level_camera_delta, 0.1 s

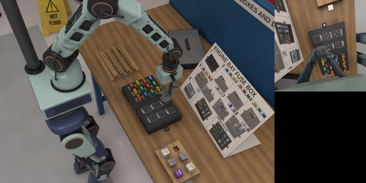R 128 1037 814, 0 100 0, -89 0 -46, 27. Base. Camera 1156, 0 78 63, 100 1 0

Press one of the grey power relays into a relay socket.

R498514515501500500474 B500500500
